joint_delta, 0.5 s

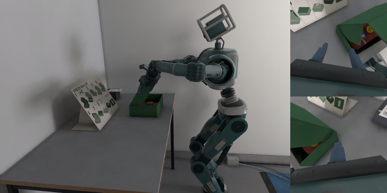R joints 65 65 -71 104 92 -40 -18, 547 -220 142, 53 57 -63, 75 -66 4, 0. L joints 114 65 -109 116 93 -53 7, 494 211 214, 45 -37 -81, -68 -73 -5, 63. Torso joints 360. Base. Camera 232 1535 600, 18 -94 -30, -98 -17 -5

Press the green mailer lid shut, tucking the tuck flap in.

R553250526099690212044503 L535319558301698240220542 B500500500
